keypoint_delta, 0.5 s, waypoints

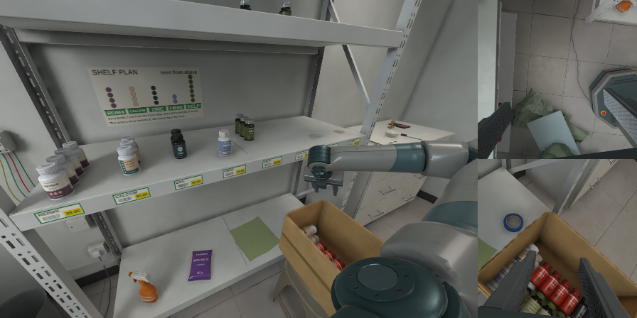R 370 463 595, 44 80 41, 83 -19 -53, 59. L -711 3 -101, 0 100 0, 76 0 64, 128. Base. Head -40 28. Camera 1108, 0 46 89, 100 0 0

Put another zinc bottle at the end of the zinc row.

R594672480551529372501479345 L500500500500500500500500500 B500500500
